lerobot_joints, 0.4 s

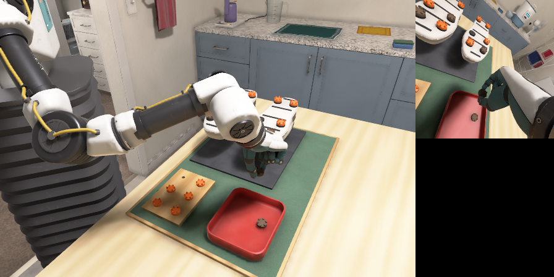R joints 21 44 85 63 -76 -32, 504 -450 990, 0 1 -100, 88 48 0, 10, tips 14 30 124, 16 65 126, 6 45 65, -10 42 58, -22 41 53. Torso joints 453. Base. Camera 258 -942 1445, 21 80 -56, 96 -27 -4
{"j1.pos": 21.1, "j2.pos": 44.3, "j3.pos": 84.5, "j4.pos": 62.7, "j5.pos": -75.5, "j6.pos": -31.9, "grip.pos": 11, "thumb_x.pos": 14.1, "thumb_y.pos": 29.5, "thumb_z.pos": 124.5, "index_x.pos": 15.5, "index_y.pos": 64.6, "index_z.pos": 125.6, "middle_x.pos": 6.5, "middle_y.pos": 44.7, "middle_z.pos": 65.1, "ring_x.pos": -9.9, "ring_y.pos": 42.4, "ring_z.pos": 57.8, "little_x.pos": -21.7, "little_y.pos": 41.1, "little_z.pos": 52.6, "t1.pos": 453.0, "forward.pos": 0.0, "left.pos": 0.0, "turn_left.pos": 0.0}

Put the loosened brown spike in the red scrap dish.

{"j1.pos": 12.6, "j2.pos": 45.6, "j3.pos": 84.6, "j4.pos": 56.0, "j5.pos": -63.2, "j6.pos": -18.3, "grip.pos": 0, "thumb_x.pos": 16.1, "thumb_y.pos": 35.5, "thumb_z.pos": 122.5, "index_x.pos": 16.3, "index_y.pos": 57.8, "index_z.pos": 123.6, "middle_x.pos": 6.4, "middle_y.pos": 44.8, "middle_z.pos": 64.7, "ring_x.pos": -10.0, "ring_y.pos": 42.4, "ring_z.pos": 56.8, "little_x.pos": -20.9, "little_y.pos": 41.0, "little_z.pos": 52.0, "t1.pos": 453.0, "forward.pos": 0.1, "left.pos": 0.1, "turn_left.pos": 0.0}
